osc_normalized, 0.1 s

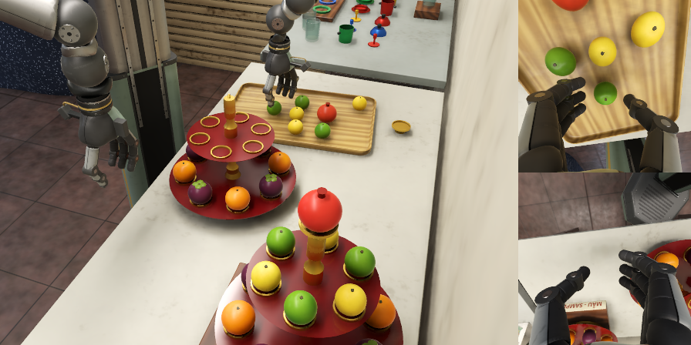R 418 -284 985, -1 0 -100, -54 84 0, 44, tips 0 -31 145, 23 29 146, 0 30 146, -23 29 146. L 217 291 868, 1 -1 -100, 34 -94 1, 57, tips 0 38 145, 23 -36 146, 0 -36 147, -23 -36 146. Base. Camera 1198 -473 1585, -63 45 -63, 58 82 0

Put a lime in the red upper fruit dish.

[0.000, 0.000, 0.000, 0.000, 0.000, 0.000, 0.30, 0.000, 0.000, 0.000, 0.000, 0.000, 0.000, 0.000, 0.000, 0.000, 0.000, 0.000, 0.000, -0.004, 0.009, -0.007, 0.000, 0.004, -0.002, 0.10, 0.000, 0.000, 0.000, 0.000, 0.000, 0.000, 0.000, 0.000, 0.000, 0.000, 0.000, 0.000, 0.000, 0.000, 0.000]
